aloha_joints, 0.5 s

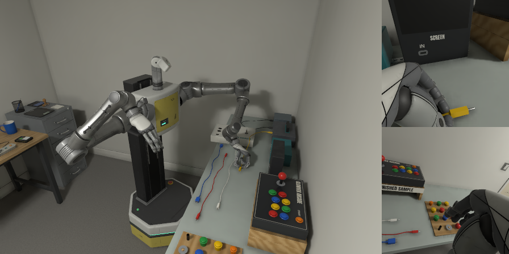R joints 3 83 49 132 -93 101 -121, 381 -382 333, 18 18 -97, 94 -33 12, 104, tips 9 -10 133, 25 112 135, 7 113 135, -11 113 131. L joints 85 53 -102 113 -154 48 -39, 616 91 3, 16 -52 -84, -96 -29 0, 0, tips 18 -38 122, 19 -59 123, 7 -47 80, -11 -43 72. Torso joints 645. Base. Camera 1080 -1024 904, -53 71 -47, 80 60 -1
[1.487, 0.924, -1.785, 1.967, -2.681, 0.841, -0.677, 0.00, 0.018, -0.038, 0.122, 0.019, -0.059, 0.123, 0.007, -0.047, 0.080, -0.011, -0.043, 0.072, 0.060, 1.454, 0.851, 2.299, -1.617, 1.755, -2.114, 1.00, 0.009, -0.010, 0.133, 0.025, 0.112, 0.135, 0.007, 0.113, 0.135, -0.011, 0.113, 0.131, 0.645, 0.000, 0.000, 0.000]

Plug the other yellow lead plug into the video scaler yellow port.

[1.480, 0.920, -1.786, 1.963, -2.686, 0.841, -0.675, 0.00, 0.018, -0.047, 0.119, 0.020, -0.052, 0.120, 0.007, -0.047, 0.073, -0.011, -0.043, 0.066, 0.060, 1.456, 0.848, 2.298, -1.617, 1.753, -2.114, 1.00, 0.009, -0.010, 0.133, 0.025, 0.112, 0.135, 0.007, 0.113, 0.135, -0.011, 0.113, 0.131, 0.645, 0.000, 0.000, 0.000]
